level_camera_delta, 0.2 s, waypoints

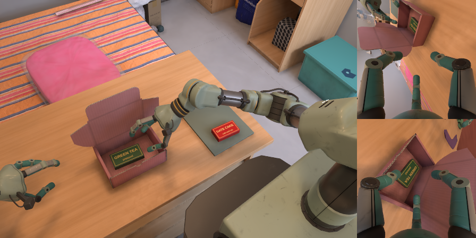R -99 822 549, -73 64 -24, -58 -39 72, 74, tips 0 -46 147, 38 22 147, -39 23 147. L -355 772 395, 50 59 63, 15 66 -74, 68, tips 0 42 147, 36 -20 147, -37 -21 147. Base. Camera 943, 2 80 61, 100 -2 0

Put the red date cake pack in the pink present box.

R564501514500501501501t500500500i501500500m500500500 L500500500500500500501t500500500i500500500m500500500 B500500500
